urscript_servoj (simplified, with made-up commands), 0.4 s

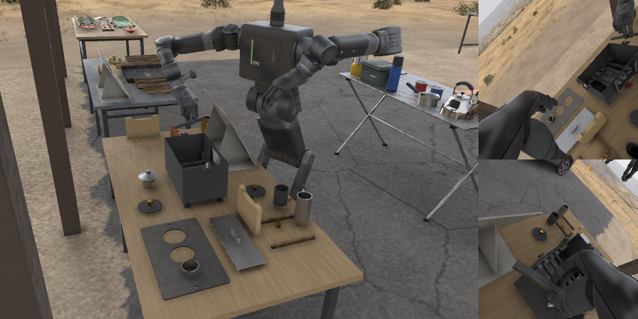R joints 66 60 -81 114 95 -52 -35, 371 -160 239, 0 0 -100, 17 99 0, 8, tips 15 34 124, 24 58 125, 7 58 125, -10 43 56, -22 42 51. L joints -36 113 39 99 125 -55 -28, 454 338 445, 0 0 -100, -70 71 0, 96, tips 15 12 123, 21 -106 124, 4 -106 125, -13 -107 122, -28 -104 102. Torso joints 380. Base. Camera 1535 970 883, -72 -53 -45, -61 79 4
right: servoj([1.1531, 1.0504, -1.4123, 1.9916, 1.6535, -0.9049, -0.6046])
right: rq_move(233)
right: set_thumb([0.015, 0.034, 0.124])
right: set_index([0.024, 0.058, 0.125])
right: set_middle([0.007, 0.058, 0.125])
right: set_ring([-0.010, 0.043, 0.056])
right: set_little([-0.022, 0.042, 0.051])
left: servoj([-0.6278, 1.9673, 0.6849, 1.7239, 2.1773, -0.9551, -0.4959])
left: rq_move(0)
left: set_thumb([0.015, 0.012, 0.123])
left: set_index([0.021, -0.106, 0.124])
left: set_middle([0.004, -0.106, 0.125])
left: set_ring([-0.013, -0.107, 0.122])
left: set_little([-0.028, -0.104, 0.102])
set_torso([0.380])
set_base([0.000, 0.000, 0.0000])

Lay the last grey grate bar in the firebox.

right: servoj([1.2060, 0.7704, -1.4696, 1.8592, 1.2708, -0.8485, -0.0041])
right: rq_move(255)
right: set_thumb([0.018, 0.058, 0.114])
right: set_index([0.022, 0.046, 0.120])
right: set_middle([0.005, 0.046, 0.119])
right: set_ring([-0.010, 0.042, 0.056])
right: set_little([-0.021, 0.042, 0.051])
left: servoj([-0.6294, 1.9662, 0.6844, 1.7246, 2.1772, -0.9535, -0.4968])
set_torso([0.381])
set_base([0.000, 0.000, -0.0001])
